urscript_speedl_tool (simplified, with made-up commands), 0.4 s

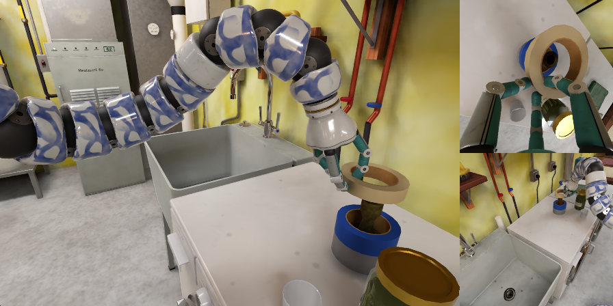R 224 249 440, 41 91 1, 48 -21 -85, 22, tips 0 -18 145, 18 10 146, -16 9 145. Camera 465, 0 40 92, 100 1 0

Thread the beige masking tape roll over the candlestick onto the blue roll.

speedl(in_tool([-0.017, -0.018, 0.058, -0.06, 0.06, 0.04]), a=5)
rq_move(241)
set_thumb([0.000, 0.000, 0.000])
set_index([0.000, 0.000, 0.000])
set_middle([0.000, 0.000, 0.000])
